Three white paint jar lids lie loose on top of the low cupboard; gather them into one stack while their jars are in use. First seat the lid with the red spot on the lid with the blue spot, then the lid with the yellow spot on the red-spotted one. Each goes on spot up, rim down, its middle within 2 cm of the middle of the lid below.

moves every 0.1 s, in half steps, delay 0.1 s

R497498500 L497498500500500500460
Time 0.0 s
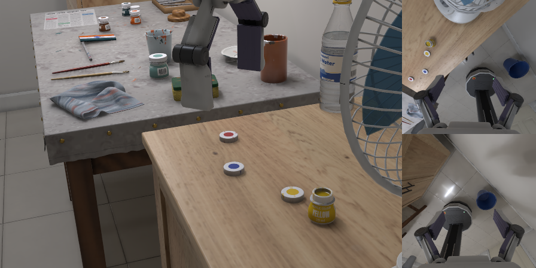C525 R444546263500600500452500412096e377467299 L503546372500600500452500412096e437467408

L497504516
L498516540
R497498503 L501528568
L504536591
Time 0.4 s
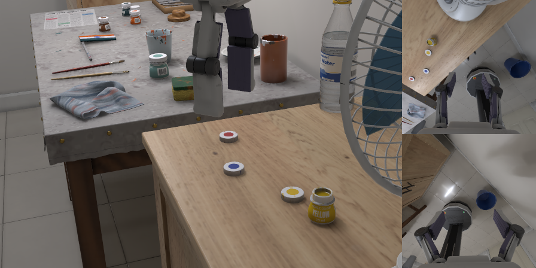C525 R444546263500600500452500412096e377467299 L504549379500600500452500412056e438465413

L503542603
L504542609
L502542608
L502544608
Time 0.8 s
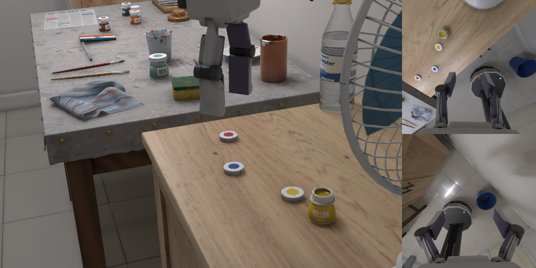C525 R444546263500600500452500412096e377467299 L505558400500600499452499412056e442464429

L502544608
L504542606
L504542606
L504542606
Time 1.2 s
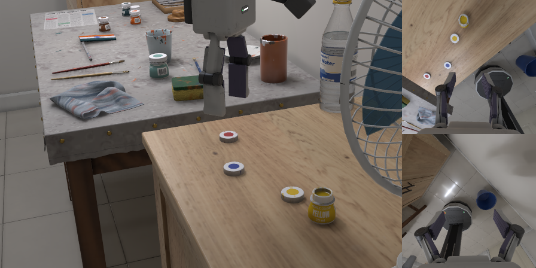C525 R444546263500600500452500412096e377467299 L505568422500600499452499412056e446467449

L502544608
L502544608
L502544608
L504544606
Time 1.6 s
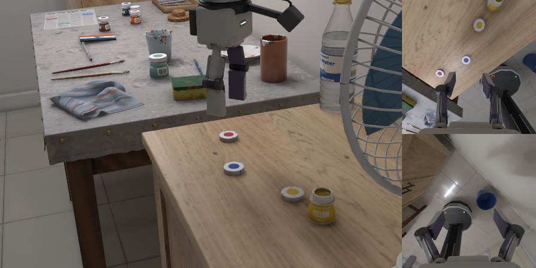C525 R444546263500600500452500412096e377467299 L506578444500600498452499412056e448475469

L504544606
L502544605
L503540595
L502532577
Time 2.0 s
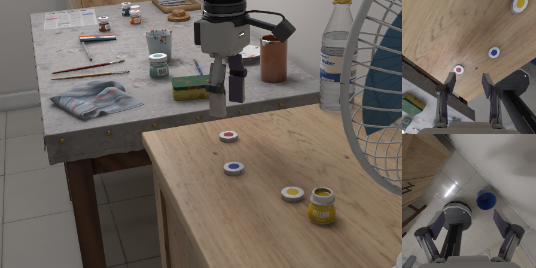C525 R444546263500600500452500412096e377467299 L507587465500600498452498412056e447485485

L501520550
hold
hold
L497496500
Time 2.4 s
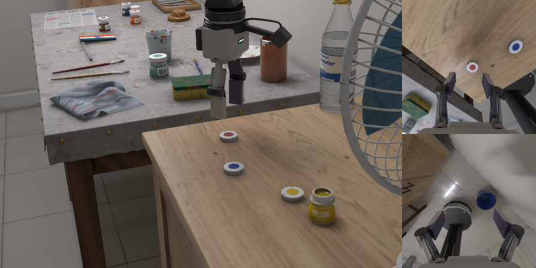C525 R444546263500600500452500412096e377467299 L508590471500600499452499412056e446488488

hold
L497508497
L496524489
L496536486
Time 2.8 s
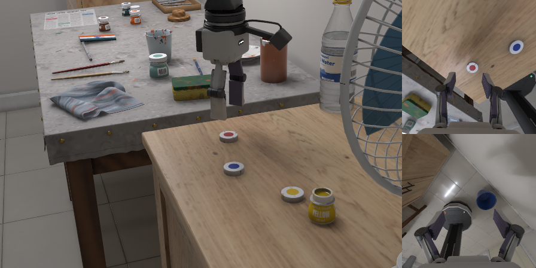C525 R444546263500600500452500412096e377467299 L507593470500600500452500412056e447489487

L496538489
L495532493
L497524497
L496516499
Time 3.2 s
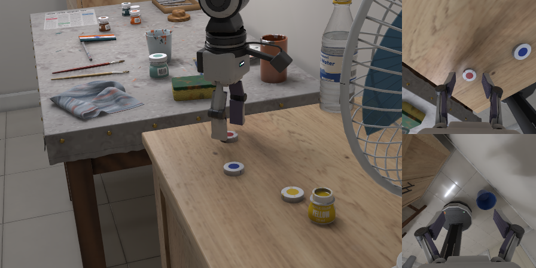C525 R444546263500600500452500412096e377467299 L507600469500600500452500412056e450492483

L496508499
hold
L497498500
L497496500500500500470
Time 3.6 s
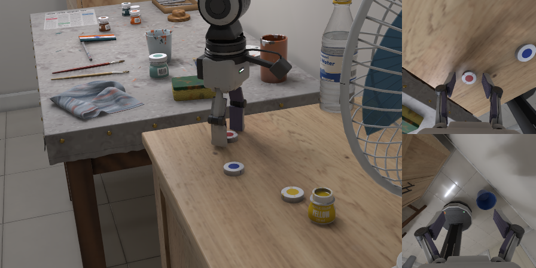C525 R444546263500600500452500412096e377467299 L507601469500600500452500412056e451493482

hold
hold
hold
hold
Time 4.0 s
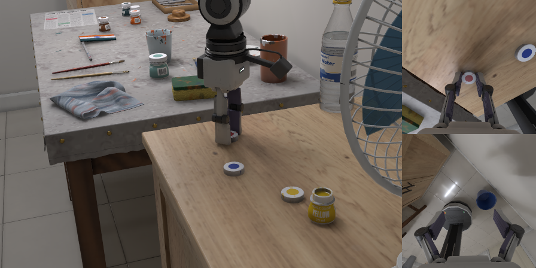C525 R444546263500600500452500412096e377467299 L507601469500600500452500412030e451493482

hold
L497492497500500500493
L498474490501500498504
L496454476
L497444446500500500500
L496448419
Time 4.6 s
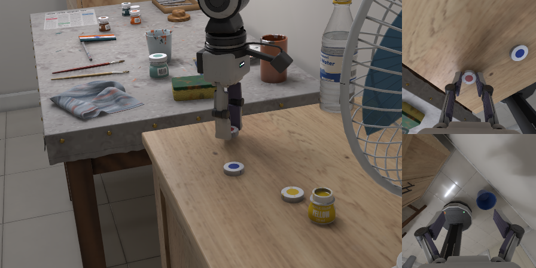C525 R444546263500600500452500412096e377467299 L507596466501600500452500412030e450488481

L497464399
L498482398
L497500415
L497510441
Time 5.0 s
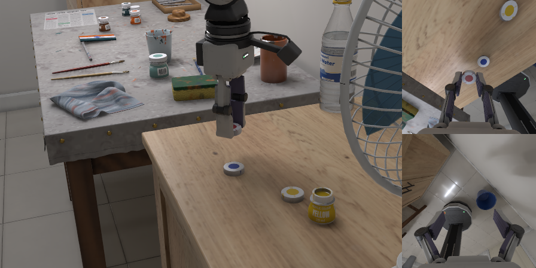C525 R444546263500600500452500412096e377467299 L508590446500600501452501412030e453482464

L497510469
hold
hold
hold
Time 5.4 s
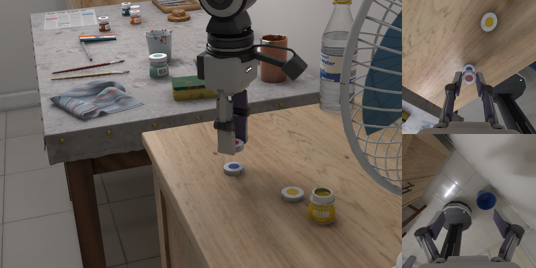C525 R444546263500600500452500412096e377467299 L508592440500600500452500412030e454482460

hold
hold
L496494499
hold
hold
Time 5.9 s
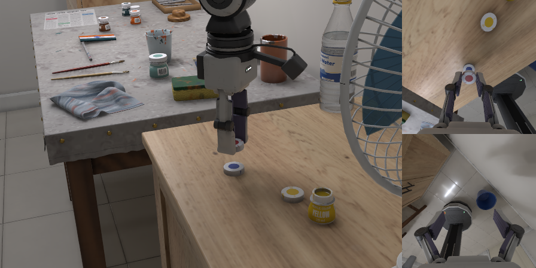C525 R444546263500600500452500412096e377467299 L508591440500600500452500412030e454482460

hold
L497514500
L497532500
L497536500
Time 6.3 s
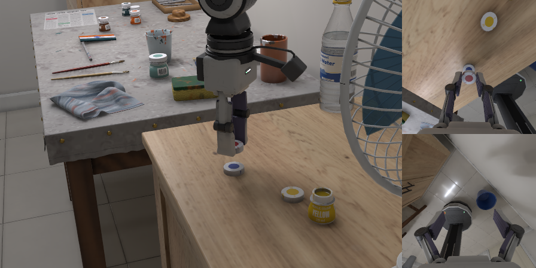C525 R444546263500600500452500412096e377467299 L508594440500600500452500412030e455484459

L497526500
L496514499
L496506499
hold
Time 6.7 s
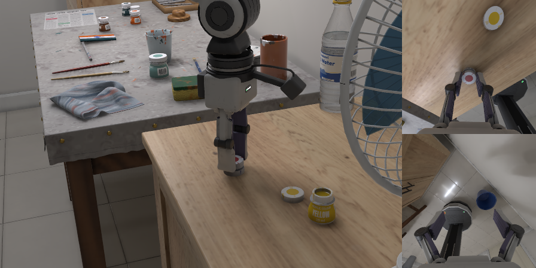C525 R444546263500600500452500412096e377467299 L507599440500600500452500412030e456486458

hold
L497498500
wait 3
L497498500500500500526
hold
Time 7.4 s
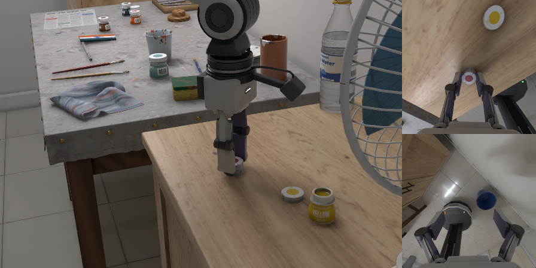C525 R444546263500600500452500412096e377467299 L508599440500600500452500412031e456487458

hold
hold
hold
hold
L500486497500502500500
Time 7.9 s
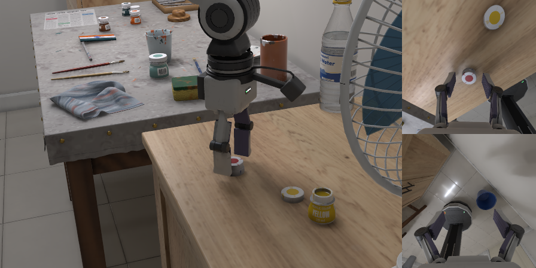C525 R444546263500600500452500412096e377467299 L508599440500600500452500412056e456487458

L505466491500508500500
L521456474501512498500
L542458452501514498500
L559474434500514500500
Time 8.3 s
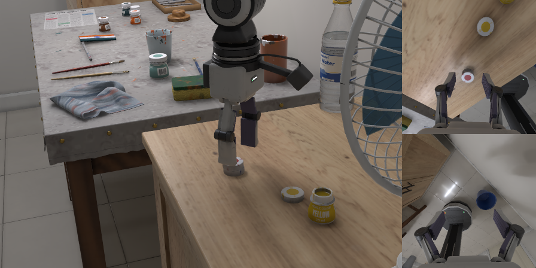C525 R443545263500600500452500412096e377467299 L513592435500600500446500416056e456485452

L565494427500514500500
L559510434500514500500
L543518450498514499500
L525516469498510499500
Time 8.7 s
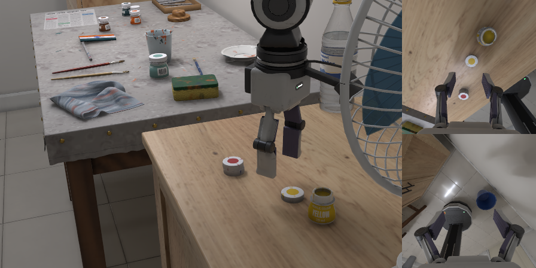C525 R444546263500600500452500412096e377467299 L525593422499600501437500422056e460496437

L509508486498506499500
L500502497
hold
hold
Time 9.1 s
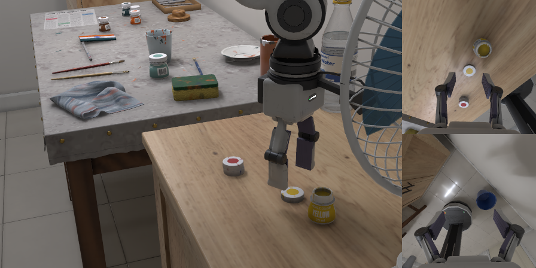C525 R444546263500600500452500412096e377467299 L527595420499600500435500424056e461499435

hold
hold
L496498502
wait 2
L497496500
hold
L497500500
L497512497
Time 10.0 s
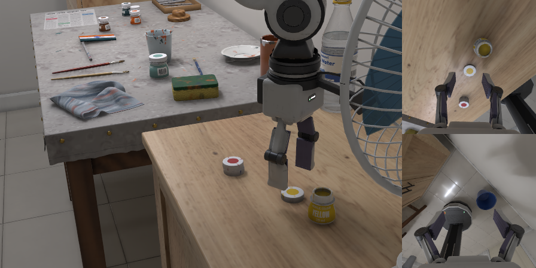C525 R444546263500600500452500412096e377467299 L527595420499600500435500424056e461499436

L498524496
L498528496
L497522497
L496512499
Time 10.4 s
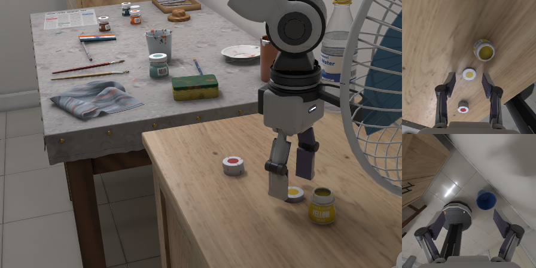C525 R444546263500600500452500412096e377467299 L527600420499600500435499424056e461503434

L496504499
L497500500
hold
hold
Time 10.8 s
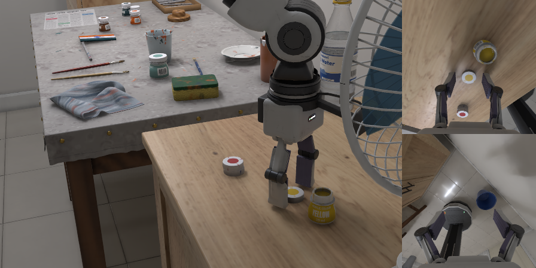C525 R444546263500600500452500412096e377467299 L527601420499600500435500424056e462504434

L497498500501500498470
hold
L496496499
hold
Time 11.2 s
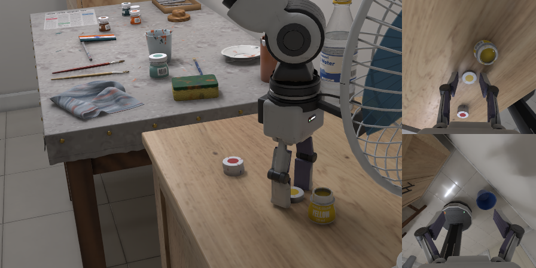C525 R444546263500600500452500412096e377467299 L527601420500600500435500424030e461503434

L497494500
L492476506
L483454515500500500493
L464438535500500500504
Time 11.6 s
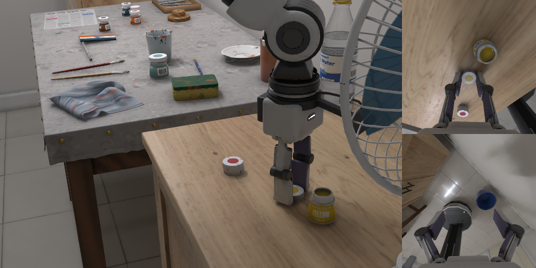C525 R444546263500600500452500412096e377467299 L526599421500600500435500424030e461498436

L446438557
L432452571
L429472574
L440494564
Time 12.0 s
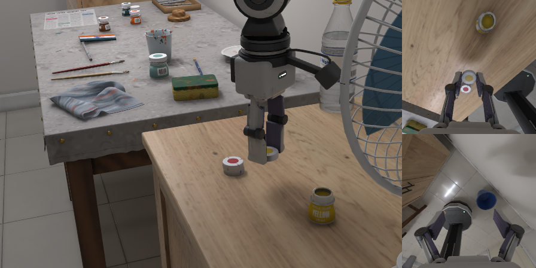C525 R444546263500600500452500412096e377467299 L515588432501600500435500424030e455482453

L454506547
L474508525
L488502508
hold
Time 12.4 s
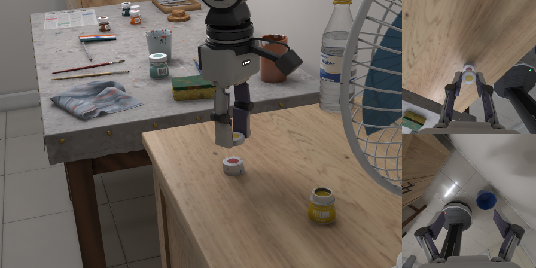C525 R444546263500600500452500412096e377467299 L508589440500600500435500424030e453480461

hold
L496516502
L496532502
L497536500
